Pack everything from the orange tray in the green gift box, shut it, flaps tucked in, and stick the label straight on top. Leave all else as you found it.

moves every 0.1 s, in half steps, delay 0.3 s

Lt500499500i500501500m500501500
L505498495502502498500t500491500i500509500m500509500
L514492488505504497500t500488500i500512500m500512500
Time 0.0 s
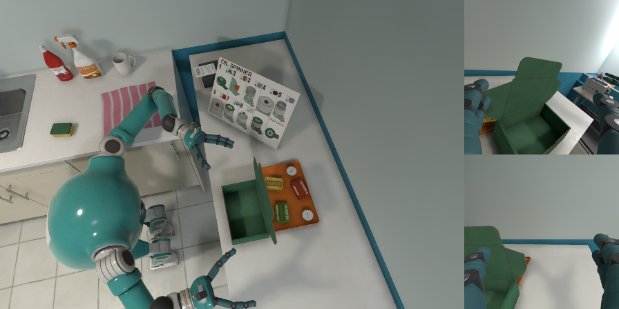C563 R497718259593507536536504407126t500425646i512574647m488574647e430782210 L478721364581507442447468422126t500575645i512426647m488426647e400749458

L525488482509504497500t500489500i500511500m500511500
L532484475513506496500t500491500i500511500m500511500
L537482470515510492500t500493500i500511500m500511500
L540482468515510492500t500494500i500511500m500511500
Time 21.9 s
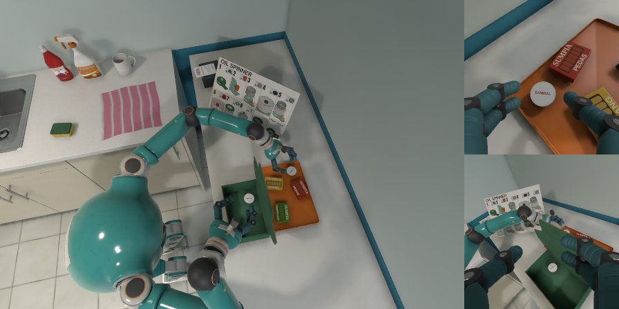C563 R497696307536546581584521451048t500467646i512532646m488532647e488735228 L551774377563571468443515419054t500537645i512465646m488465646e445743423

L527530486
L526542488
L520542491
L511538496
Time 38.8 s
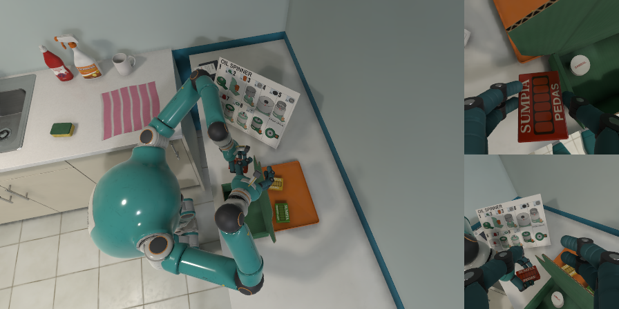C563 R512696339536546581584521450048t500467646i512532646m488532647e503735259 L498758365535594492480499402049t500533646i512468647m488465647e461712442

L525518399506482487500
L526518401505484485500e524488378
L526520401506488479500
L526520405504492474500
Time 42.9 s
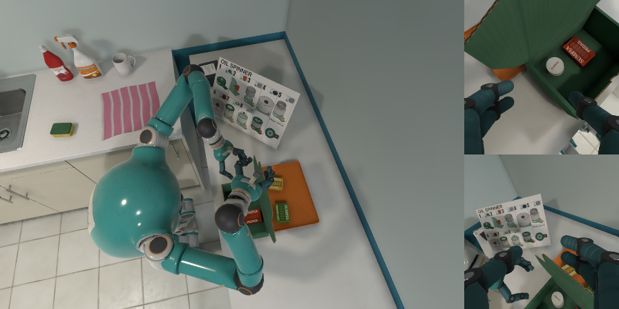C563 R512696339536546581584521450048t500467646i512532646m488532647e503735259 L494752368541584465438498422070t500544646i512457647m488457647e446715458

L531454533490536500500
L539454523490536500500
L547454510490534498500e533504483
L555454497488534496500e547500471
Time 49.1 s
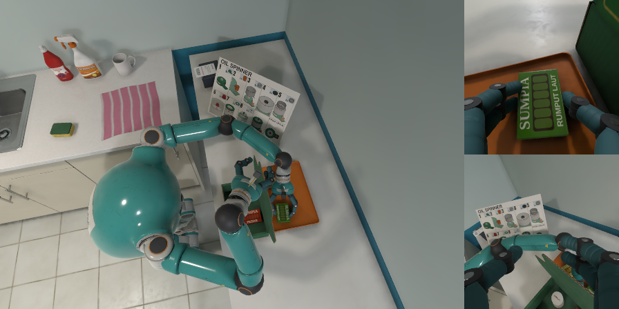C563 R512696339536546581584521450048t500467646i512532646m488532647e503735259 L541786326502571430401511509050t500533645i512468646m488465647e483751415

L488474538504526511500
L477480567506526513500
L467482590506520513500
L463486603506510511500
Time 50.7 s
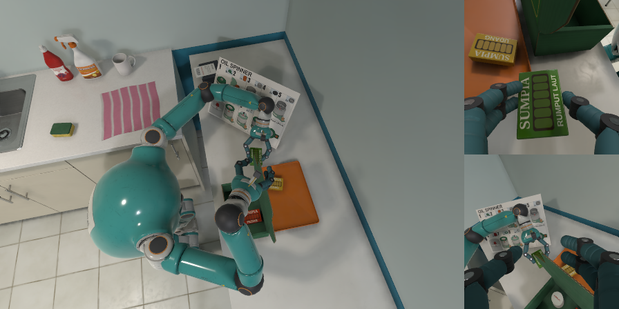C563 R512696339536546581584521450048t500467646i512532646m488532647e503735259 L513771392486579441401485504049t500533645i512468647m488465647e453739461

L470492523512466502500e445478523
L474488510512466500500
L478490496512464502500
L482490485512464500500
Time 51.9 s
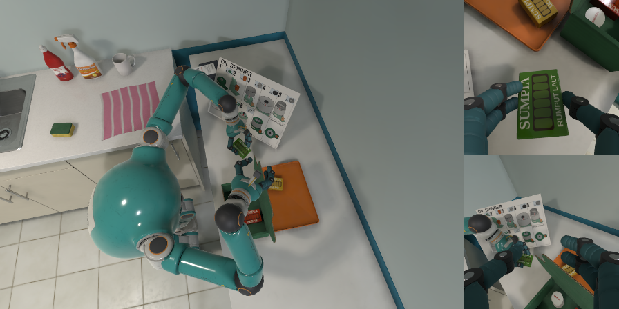C563 R512696339536546581584521450048t500467646i512532646m488532647e503735259 L499766391526592469431495427049t500533645i512468647m488465647e441727466

L510498400508464491500
L511498394508464489500
L514498391506466487500
L516498389504468487500e561462364
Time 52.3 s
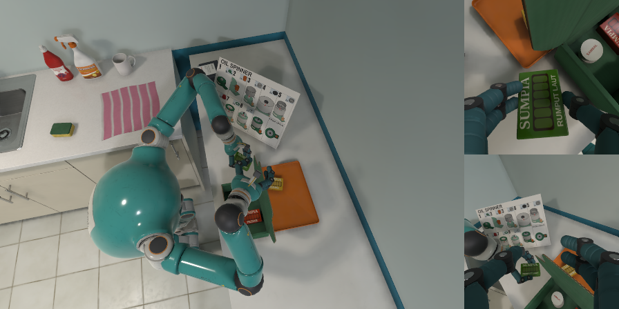C563 R512696339536546581584521450048t500467646i512532646m488532647e503735259 L501765372536592484453503412049t500533645i512468647m488465647e459719449

L516500391505470485500
L516502389503470480500
L516506393502474478500
L514508403500476476500
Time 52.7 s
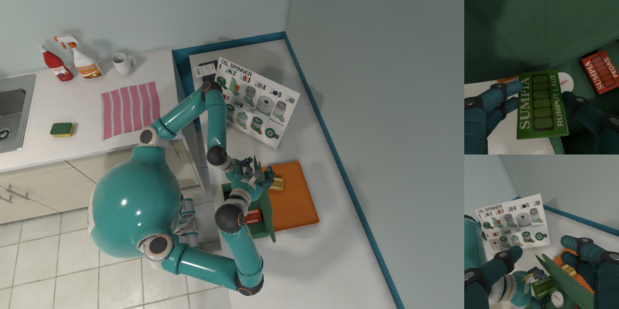C563 R512696339536546581584521450048t500467646i512532646m488532647e503735259 L504764348547588499478511403049t500533645i512468647m488465647e473711420

L513510419499480471500
L508510449496486473500
L502508476495492479500
L501506492
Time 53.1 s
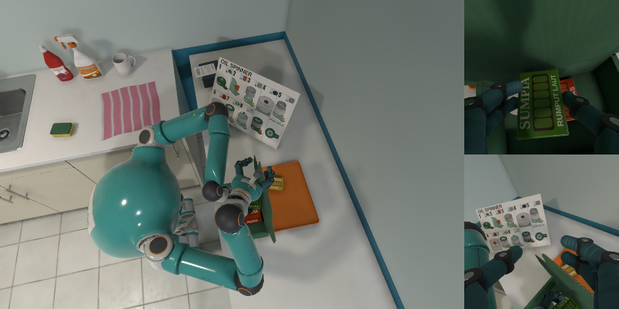C563 R512696339536546581584521450048t500467646i512532646m488532647e503735259 L508765326561579511500514401049t500533645i512468647m488465647e476710391

L500502498499500496500
hold
hold
L500520502
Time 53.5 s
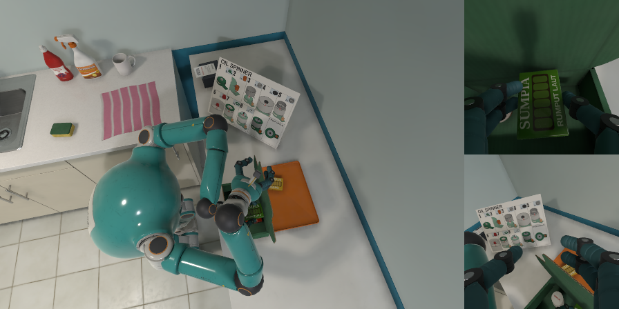C563 R512696339536546581584521450048t500467646i512532646m488532647e503735259 L509767321570571513507511401049t500533645i512468647m488465647e475710386

L498540502e505512493
L498554500
L500554500
L500546500
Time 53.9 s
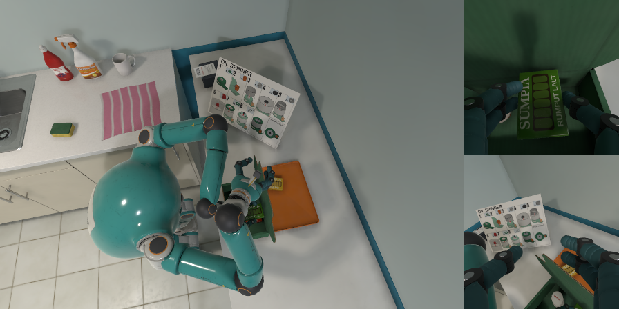C563 R512696339536546581584521450048t500467646i512532646m488532647e503735259 L509770321570570513507511401049t500533645i512468647m488465647e476712386

L500532500
L498516500
hold
hold
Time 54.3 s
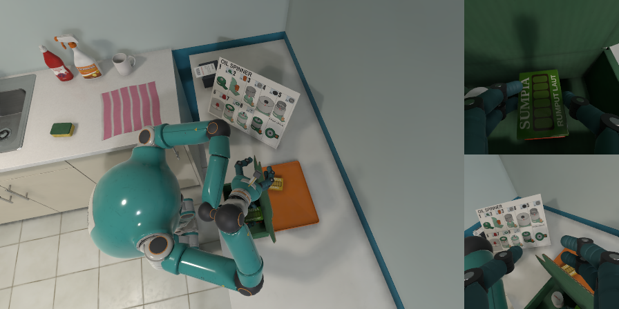C563 R512696339536546581584521450048t500467646i512532646m488532647e503735259 L509780321570570513507511401049t500533645i512468647m488465647e478717384

hold
L500500500502500502500t500497500i500502500m500503500
Lt500501500i500501500m500501500
L500498500500500502500t500502500i500498500m500498500
L500494502499502504500t500503500i500497500m500497500
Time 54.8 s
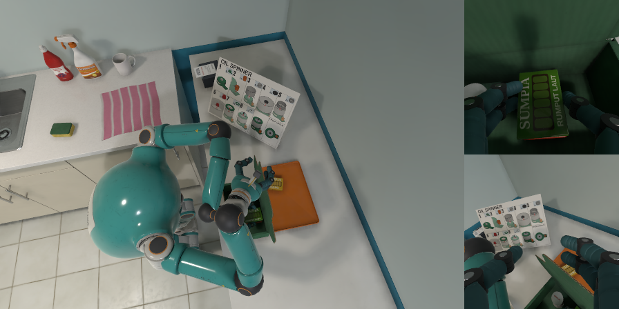C563 R512696339536546581584521450048t500467646i512532646m488532647e503735259 L508781321570570513507511401049t500533645i512468647m488465647e478717384

L497474506501508504500t500503500i500495500m500496500
L488452512505514507500t500508500i500491500m500492500
L472438532506522513500t500515500i500484500m500485500
L459438552505526519500t500519500i500480500m500482500
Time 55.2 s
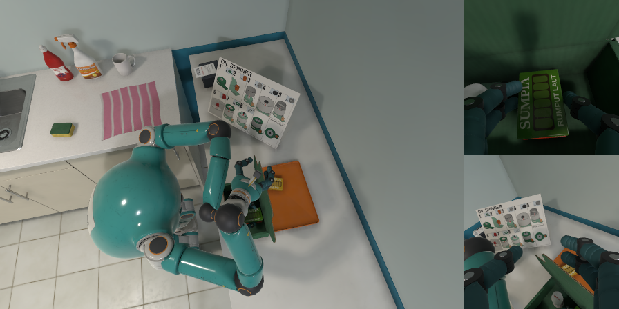C563 R512696339536546581584521450048t500467646i512532646m488532647e503735259 L508780322568572512505512401054t500536646i512467647m488463647e478716386

L452446567503528521500m500487500
L451454579501528520500
L455460586501528520500
L463460591499528520500e455500628
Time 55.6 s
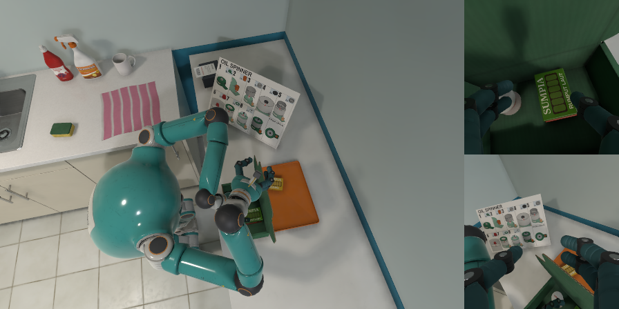C563 R512696339536546581584521450048t500467646i512532646m488532647e503735259 L501768330562579504486515402086t500552646i512450647m488448647e475708404

L472456595497528520500e444510633
L485454593495528519500e439522624
L502450589493530517500e437530609
L516446586491532515500e439530589
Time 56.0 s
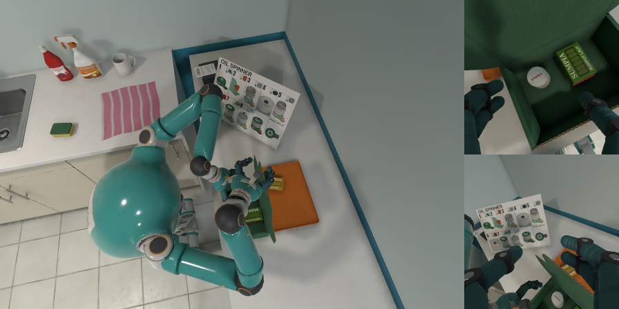C563 R512696339536546581584522450048t500467646i512532646m488532647e503735259 L492758349549587491463511408095t500556646i512444647m488444647e465708433

L529446580492532513500
L541446570492534511500
L553448559490534509500
L561452549491534505500
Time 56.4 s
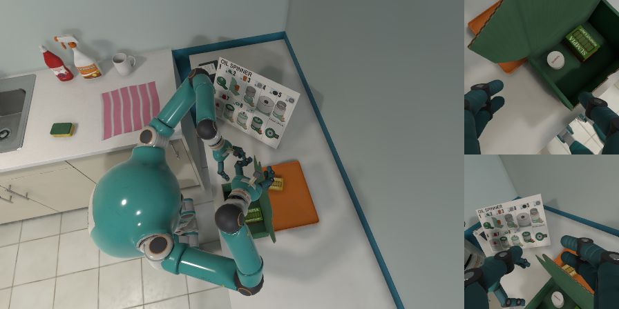C563 R512696339536546581584521450048t500467646i512532646m488532647e503735259 L493747368534591475442500418096t500557646i512444647m488444647e452715453

L567460539491536503500
L570468528490536500500
L572480516490534498500
L572490508492534497500
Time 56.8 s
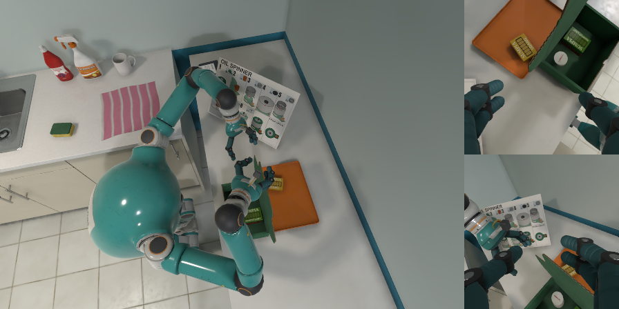C563 R512696339536546581584521450048t500467646i512532646m488532647e503735259 L504736380521590462423491436096t500557646i512444647m488444647e453719454

L567502499493534495500e541508458
L564516490493534493500e540508456
L559530483493534491500
L554544479494534489500
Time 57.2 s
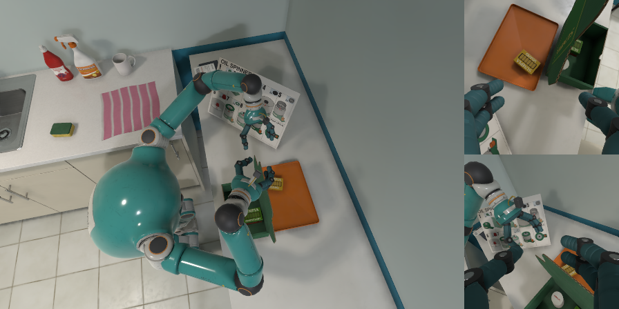C563 R512696339536546581584521450048t500467646i512532646m488532647e503735259 L519732383509587451409487460096t500557646i512444647m488444647e463722446

L547558471494534489500
L538570464494534487500
L529584460496532487500
L521592459498530488500
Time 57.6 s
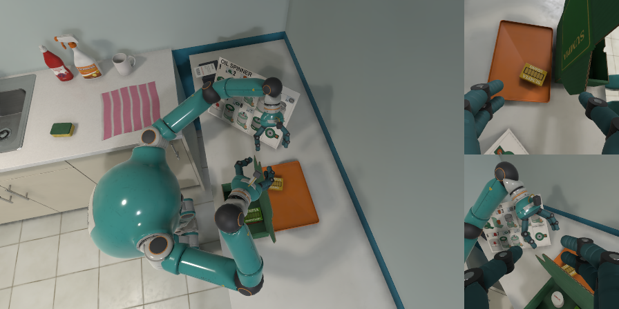C563 R512696339536546581584521450048t500467646i512532646m488532647e503735259 L532739379501584445401492486096t500557646i512444647m488444647e472727436

L513594460498528488500
L506590463498526488500
L501574470497520491500
L500556478499512494500
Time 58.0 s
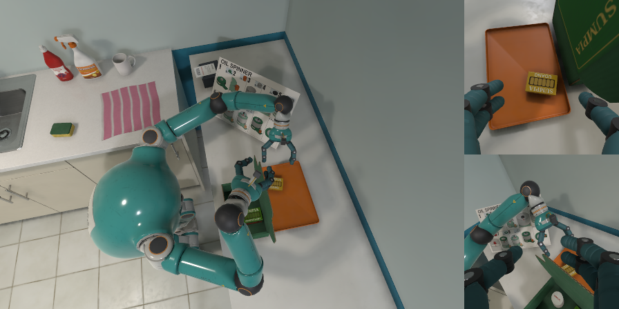C563 R512696339536546581584521450048t500467646i512532646m488532647e503735259 L537758370495582443401501510096t500557646i512444647m488444647e477738431

L498530488499506496500
L499508496
hold
hold
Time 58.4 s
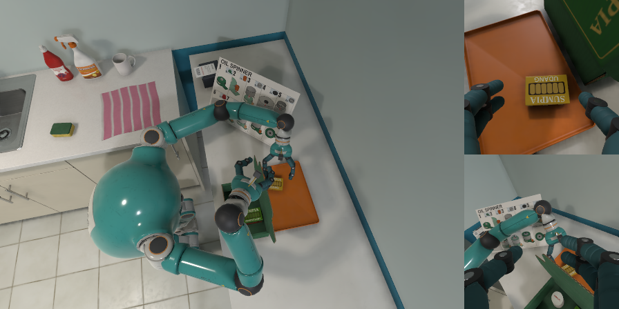C563 R512696339536546581584521450048t500467646i512532646m488532647e503735259 L538773364492582443403507523096t500557646i512444647m488444647e478745430

hold
hold
L496518489
L491534480
L489542480
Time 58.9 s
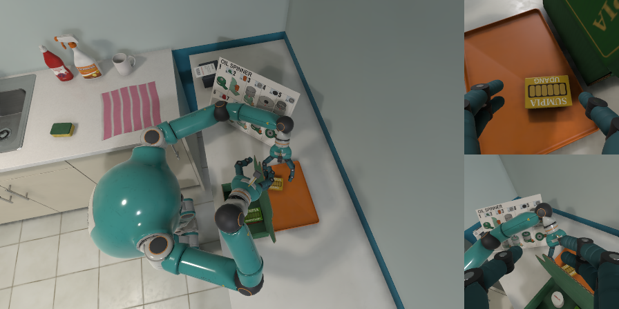C563 R512696339536546581584521450048t500467646i512532646m488532647e503735259 L538773364492582443403507524096t500557646i512444647m488444647e478746430

L492540485
L500532490
L507522497
L508518499
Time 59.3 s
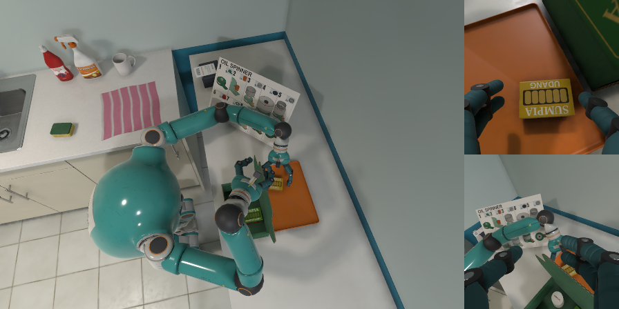C563 R512696339536546581584521450048t500467646i512532646m488532647e503735259 L536781360492582443403507524096t500557646i512444647m488444647e478750431

L506518499
L502512498
hold
hold
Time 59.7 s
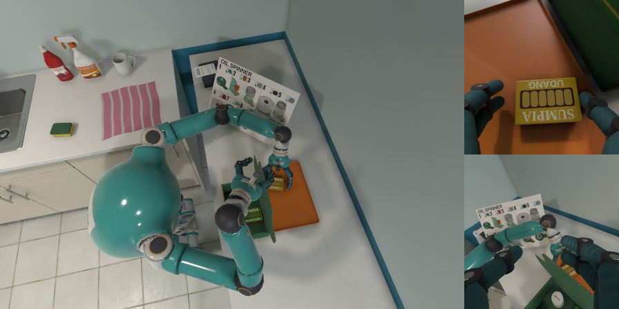C563 R512696339536546581584521450048t500467646i512532646m488532647e503735259 L537786359492582443403507524096t500557646i512444647m488444647e479752430

Lt500494500i500503500m500503500
Lt500493500i500511500m500511500
Lt500494500
Lt500494500i500504500m500504500
Lt500494500i500504500m500504500
